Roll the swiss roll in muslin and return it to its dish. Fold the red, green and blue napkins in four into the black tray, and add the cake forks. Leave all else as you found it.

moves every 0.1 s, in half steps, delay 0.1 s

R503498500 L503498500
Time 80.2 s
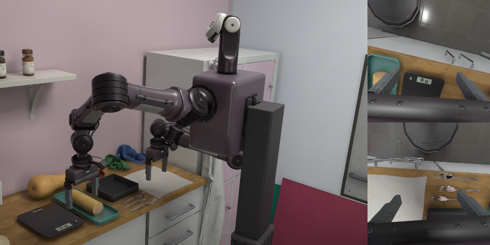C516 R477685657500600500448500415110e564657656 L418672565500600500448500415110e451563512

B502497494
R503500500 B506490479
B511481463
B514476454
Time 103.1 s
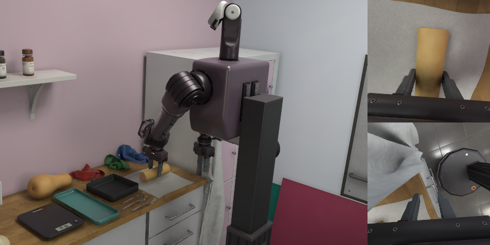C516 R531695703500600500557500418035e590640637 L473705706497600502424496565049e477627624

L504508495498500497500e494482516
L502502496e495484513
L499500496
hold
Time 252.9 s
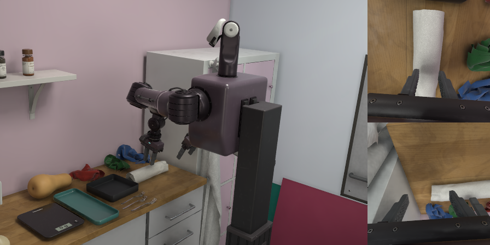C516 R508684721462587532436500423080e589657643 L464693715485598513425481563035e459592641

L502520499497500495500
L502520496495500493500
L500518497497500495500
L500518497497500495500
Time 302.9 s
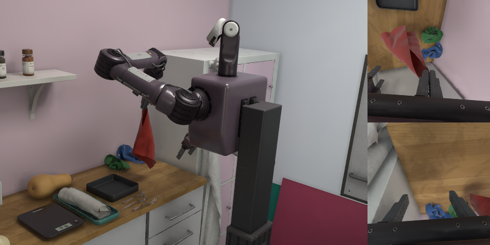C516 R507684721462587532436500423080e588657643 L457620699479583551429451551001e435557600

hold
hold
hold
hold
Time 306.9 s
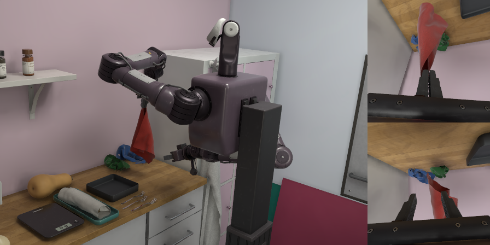C516 R489674689440541569425501434048e605650640 L456620708478583551413506452001e436561608

R482490478507504507497 L502498503506480488500
R485490481507506507500 L502500503505482489500
R486492483506504505500 L502498503503486490500
R488492486505502504500 L502498503503488493500e502498503
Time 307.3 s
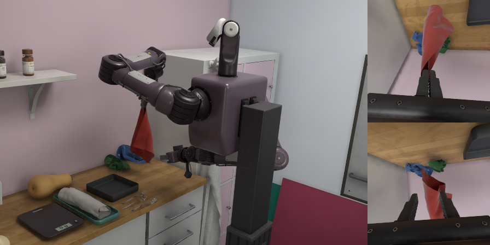C516 R485672685441534573422501437042e600651637 L456620709478583551422516440001e436563610

R492494489502502503500 L503498500504490495500
R496496491502502503500 L503498500502494496500
R498496494501502502497
L502500499500498500500
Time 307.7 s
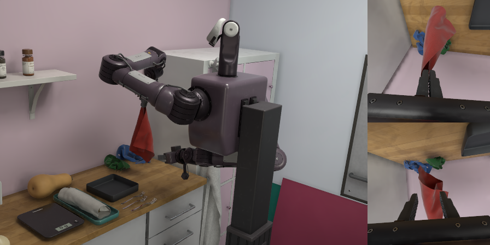C516 R483671683442531575421501439042e598651635 L456620710478583551426520435001e437563610

R502500499500500500500
R503500500
hold
hold
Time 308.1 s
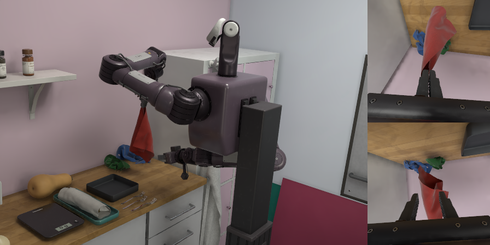C516 R483671683442531575421501439039e597651635 L456620710478583551427520435001e437563610

hold
hold
hold
R503500500
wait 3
L502498499500502500500
L500498497500504503500
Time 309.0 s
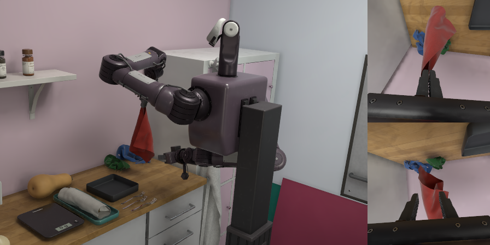C516 R483671683442531575421501439039e597651635 L456620710478583551427520435001e437563610

L500498497499508506500
L499498496496512508500
L499498496495516511500
L498498494496520512500
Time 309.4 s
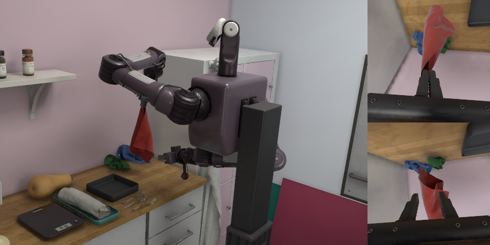C516 R483671683442531575421501439039e597651635 L455620709478583551422516439001e437562610

L498498494495524513500
L497498492493526515500
L495500493493526517500
L495500493493528517500
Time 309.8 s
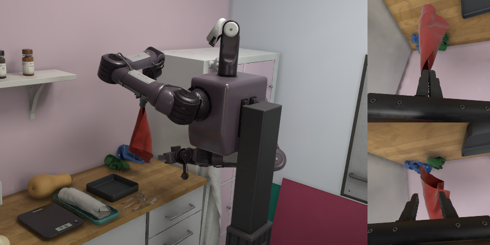C516 R483671683442531575421501439039e597651635 L454620708478583551412505454001e436562608

L497498492493530517500e500490490
R503498500 L496498491492530520500e502486489
R503498500500496500500 L496498491492530520500
R502498503500494500500 L494498492491532519500
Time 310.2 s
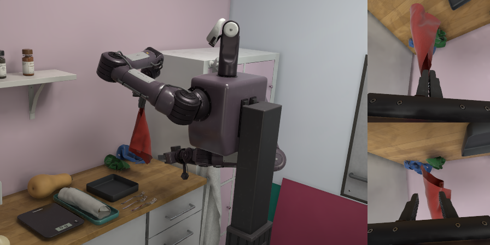C516 R483671683442531575421501438039e598651635 L452620706478583551403488477001e436559605

R500498507500492500500 L495498493491530519500
R499498508501488502500 L495498493493528517500
R500500510501486502500 L497500492493528517500
R501500512500484500500 L497500492493528517500
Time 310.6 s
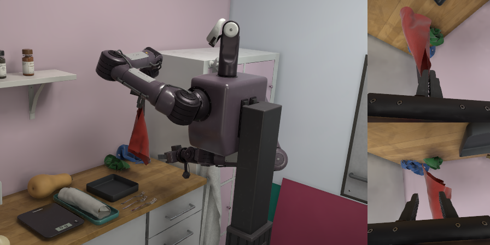C516 R482671684437531571425501433039e600652639 L451620705478583551403475498001e436558604

R501498512500482500500 L497498492494526516500
R499498513500480500500 L496498491494526516500
R499498513500478500500 L494498492494526516500e500490490
R499498513500478500500 L494498492493526515500
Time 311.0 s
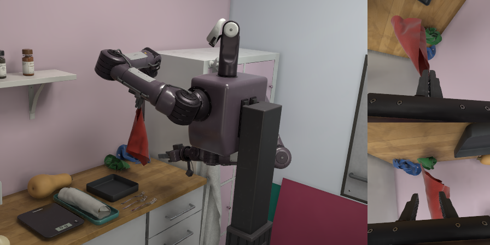C516 R482671688427531560437501423039e608652651 L449620703478583551410462522001e435556600

R499498516500476500500 L496498491491526516500
R499498516500476500500 L496498491493528517500
R500498517500476500500 L493498490493528517500
R500500514500474500500 L493500490493528517500
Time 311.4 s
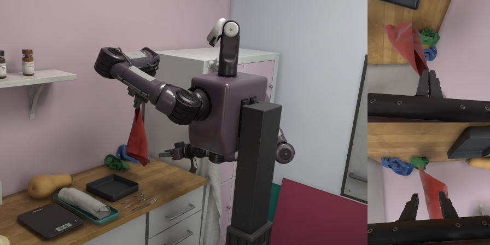C516 R481671691418531548449501414039e614650662 L448620702478583551420455540001e435555599

R500500514500474500500 L495500489494528516500
R500498514498474501500 L495498489494526516500
R499498513498476501500 L493498490493526517500
R499498513500476500500 L493498490493528517500e503488490
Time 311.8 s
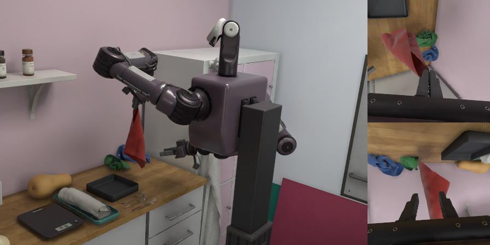C516 R481671694410531531467500406039e619644679 L446620700478583551437448558001e435555596

R500500514501476502500 L495498489494526516500
R501500512500478500500 L495498489494526516500
R500498510500480500500 L496498491493526515500
R501498509500482500500 L496498491493524515500
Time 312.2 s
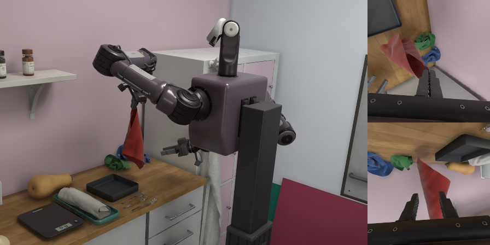C516 R481671698406531515484500401039e621637692 L445620699478583551458445572001e435552594

R501498509501484502500 L496500491494524516500
R500498507501484502500 L496498491494524516500
R501498504500486500500 L496498491493524515500
R502498503502490499500 L497498492493526515500
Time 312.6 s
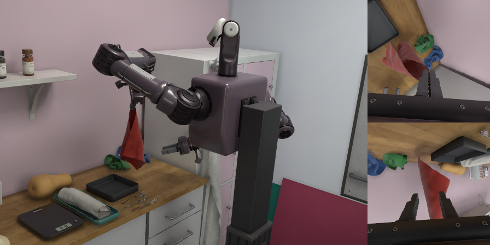C516 R481671700405530503497500400039e621633700 L444620697478583551478445581001e436552592

R501500502502494499500 L497498492494528516500
R500498500500496500500 L497498492494528516500
L496500491493526517500e506490498
L497500492493526517500e508488497
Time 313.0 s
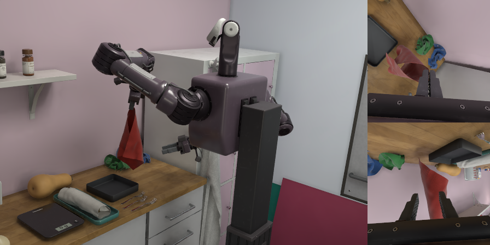C516 R481671701405531497503501400039e621631703 L443620696479583551505449586001e436550590

L498498494493528517500
L497498492493528517500
L497498492494526516500
L497498492493526515500
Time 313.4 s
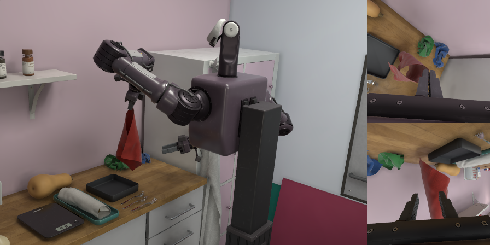C516 R481671701405531497503501400039e621631703 L442620695478583551527455585001e437548589

L497498492493526515500
L498498494495524513500
L498498494495522513500
L498498494495520513500
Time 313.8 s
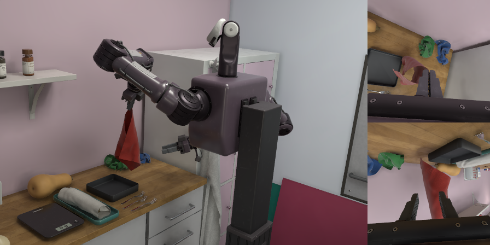C516 R481671701405531497503501400039e621631703 L441620694479584551548464580001e437548588

L499498496496518512500
L501500494497516510500
L501500494496514508500
L499498496497510507500
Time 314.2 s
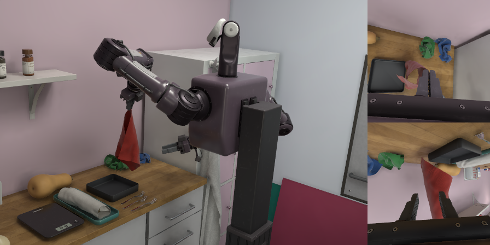C516 R481671701405531497503501400039e621631703 L441620694479583551562471573001e438547588

L499498496499508506500
hold
hold
hold
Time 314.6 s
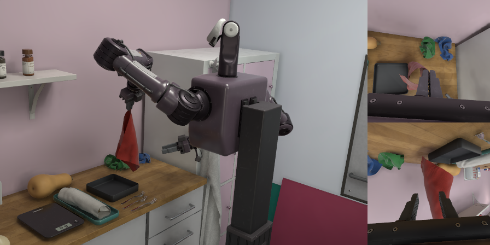C516 R481671701405531497503501400039e621631703 L441620693479583551567475570001e438546587

hold
hold
L499498496
hold
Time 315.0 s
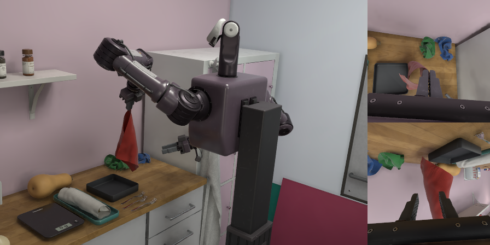C516 R481671701405531497503501400039e621631703 L441620693479583551567475570001e438546587

hold
hold
hold
hold
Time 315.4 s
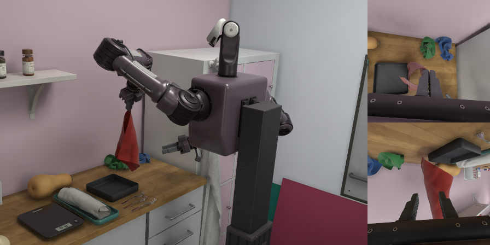C516 R481671701405531497503501400039e621631703 L440620693479583551567475570001e438547587

hold
hold
hold
R501498494500502500500
R501498492500504500500
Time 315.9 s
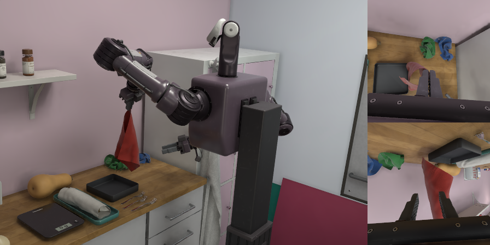C516 R481671701405531497503501400039e621631703 L440620693479583551567475570001e438546587

R502500489500508500500
R501500487500512500500
R503500483500516500500
R503498480500518500500
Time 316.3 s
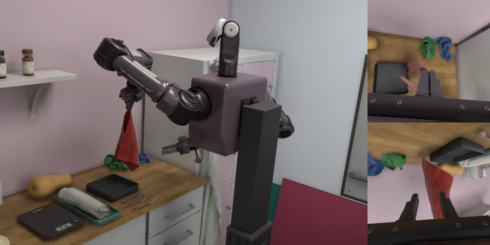C516 R481671699405531504496500400039e621633700 L440620693479583551567475570001e438547587

R504500478500522500500
R503500476501524502500 L500500497500496500500e506492508
R503500473501526502500 L500500497501492502500
R506500474500528500500 L502498496501488502500
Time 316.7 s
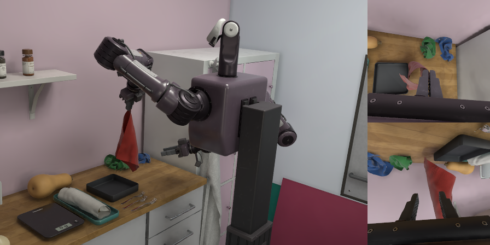C516 R481671695407530520479500402039e622639689 L440620693477583550566475571001e438546587

R506500474500528500500 L504498495501484502500
R505500472500528500500e477532418 L504500495501482502500
R507502471500530500500e472528415 L504500495501478502500
R508502473502530499500 L504500495501476502500
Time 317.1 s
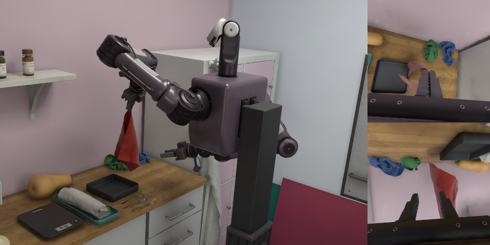C516 R482671689413531540458500409039e619646671 L441620693470583548556475579001e440544590

R508500473502528499500 L505500497501474502500
R508500473500528500500 L505502494503472500500
R509500474500526500500 L505502494503470500500
R507500475500524500500 L505500494501470502500
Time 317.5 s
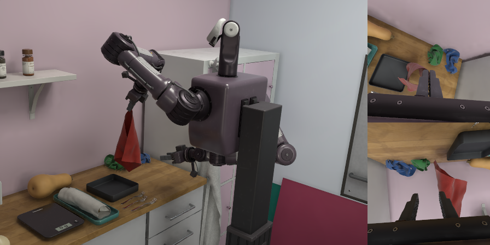C516 R484672682426531559438501422039e610650648 L441621692459582541536473589001e443542598

R507500478500522500500 L507500495501470502500
R508500480500520500500 L508502494502470503500
R507500483500518500500 L507500495504470502500e531482534
R505500487500514500500 L507500495503472500500e542474532
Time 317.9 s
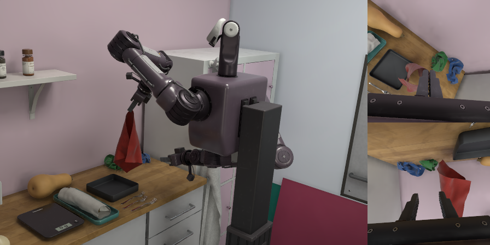C516 R485672678436531570426501432039e604649637 L442621691450580532516472595001e449540606

R505500489500508500500 L507500493501474502500e542474529
R504500492500506500500 L507500493501474502500e542478529
L507500495503476500500e543480526
L505500497503476500500e542482525
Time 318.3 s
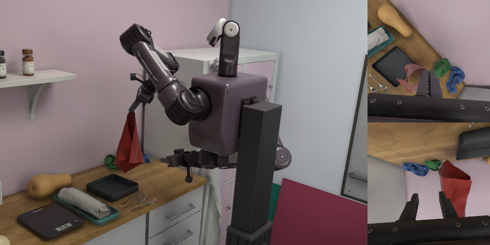C516 R486672677440531573423501436039e602648633 L443621690444580524499471596001e456535611

L507500495503474500500e543486526
L508500494504472502500e544488528
L508502494506472501500e544490528
L505502494506470501500e540494526
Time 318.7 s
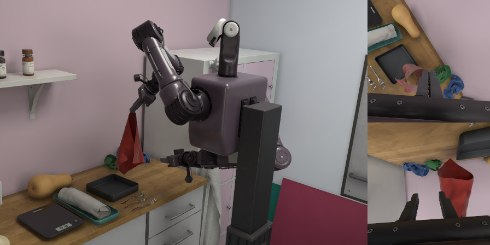C516 R486672677440531573423501436039e602649633 L444622689440579514480468593001e466532617

L505500494506470501500e530504525
L507500493506470501500e521510527
L507502493504472499500e523508526
L507502495504472499500e523508523
